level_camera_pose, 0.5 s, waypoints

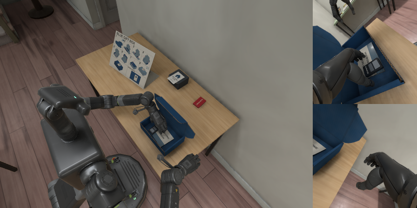R 153 968 270, 16 98 14, 75 -21 63, 73, tips 15 3 124, 21 91 125, 4 91 125, -12 91 121, -27 92 108. L -10 1048 533, 3 100 1, -62 1 79, 87, tips 15 4 125, 21 -98 126, 4 -98 126, -13 -98 121, -27 -96 107. Base. Camera 1091, -1 83 56, 100 1 0
R538742317516598514575479563073t500500500i500500500m500500500r500500500l500500500 L497762383503600501438501579087t500500500i500500500m500500500r500500500l500500500 B500500500

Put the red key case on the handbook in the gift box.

Rt500501500r500499500 L491744386522596515438501579087t500501500r500501500l499497499
